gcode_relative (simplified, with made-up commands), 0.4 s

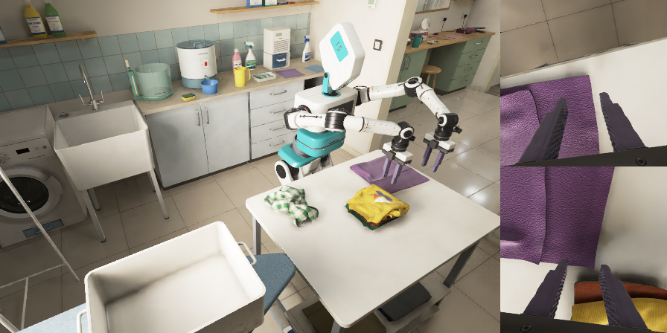R 513 -27 88, 0 0 -100, 98 -20 0, 46. L 575 214 89, 0 0 -100, 98 -20 0, 47. Base. Camera 1058 -1193 952, -68 45 -57, 57 82 -3

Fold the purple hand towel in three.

T1 G91 G1 X-43.7 Y4.1 Z-17.8 A0.9 B-0.2 C-0.3 S45.6
T2 G91 G1 X-53.5 Y9.3 Z-18.3 A-1.4 B0.4 C0.8 S43.9
